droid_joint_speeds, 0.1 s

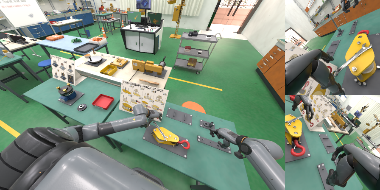R joints -5 55 -16 111 59 -49 -14, 495 -314 944, 0 1 -100, 81 58 1, 14, tips 17 25 108, 26 68 109, 6 43 75, -13 40 67. L joints 9 39 -47 107 27 -44 11, 490 89 892, 3 -5 -100, -75 66 -6, 96, tips 17 12 122, 28 -100 125, 6 -104 125, -13 -40 66. Torso joints 822. Base. Camera 123 31 1577, 63 27 -73, 40 -92 0

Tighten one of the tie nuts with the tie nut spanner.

[0.00, 0.00, 0.00, 0.00, 0.00, 0.00, 0.00, 0.85, 0.000, 0.000, 0.000, 0.000, 0.000, 0.000, 0.000, 0.000, 0.000, 0.000, 0.000, 0.000, -0.02, -0.03, -0.04, -0.10, -0.05, 0.11, -0.06, 0.19, -0.005, -0.035, -0.002, -0.001, 0.025, 0.001, 0.000, 0.030, 0.001, 0.000, 0.000, 0.000, 0.000, 0.000, 0.000, 0.00]
